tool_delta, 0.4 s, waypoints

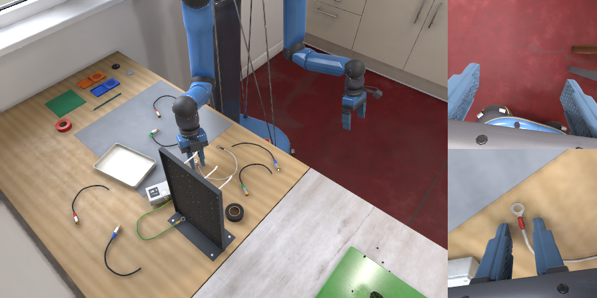R -123 922 728, 10 96 -26, 93 0 38, 26. L 501 971 972, 17 95 -26, -74 -5 -67, 94. Base. Camera 1700, -2 76 65, 100 3 0

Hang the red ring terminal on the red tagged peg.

R501501502500500500474 L500500500 B500500500
